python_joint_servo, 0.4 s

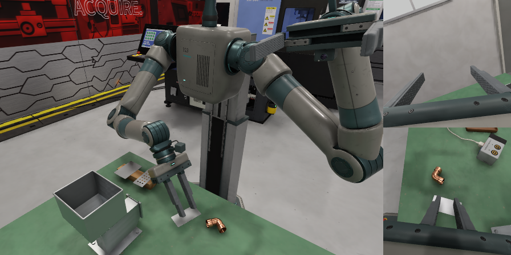R joints 49 -3 -72 95 -131 74 -2, 466 286 36, 4 57 -82, 100 -7 0, 35. L joints 23 58 46 142 -118 91 15, 474 518 547, 99 7 -7, 6 -98 -19, 128. Torso joints 769. Camera 810 624 593, -64 -60 -48, -69 72 1
right.servo_j([0.850, -0.053, -1.258, 1.666, -2.282, 1.287, -0.034])
right.gripper.move(0.035)
left.servo_j([0.405, 1.018, 0.803, 2.476, -2.063, 1.583, 0.267])
left.gripper.move(0.128)
torso.move(0.769)

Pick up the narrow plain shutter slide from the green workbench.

right.servo_j([0.816, -0.037, -1.278, 1.674, -2.319, 1.264, -0.022])
